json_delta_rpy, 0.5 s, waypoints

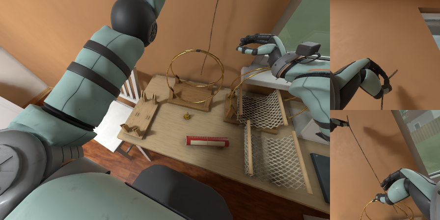R 560 -32 1160, 20 96 -20, 97 -17 19, 19, tips 13 23 105, 18 55 106, 4 55 105. L 737 88 1518, 78 -61 -16, -49 -43 -76, 0, tips 15 -33 91, 16 -43 92, 5 -38 53. Base. Head 24 49. Camera 131 31 1354, 50 27 -82, 40 -91 -5

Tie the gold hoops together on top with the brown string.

{"right": {"position": {"x": 0.0, "y": -0.2, "z": 0.0}, "thumb": {"thumb_x": 0.1, "thumb_y": -0.2, "thumb_z": 0.1}, "index": {"index_x": 0.0, "index_y": 0.2, "index_z": 0.0}, "middle": {"middle_x": 0.0, "middle_y": 0.9, "middle_z": 0.1}}, "left": {"thumb": {"thumb_x": 1.0, "thumb_y": -7.6, "thumb_z": -4.3}, "index": {"index_x": 1.6, "index_y": 7.1, "index_z": -4.3}, "middle": {"middle_x": 0.0, "middle_y": 0.0, "middle_z": -0.1}}}
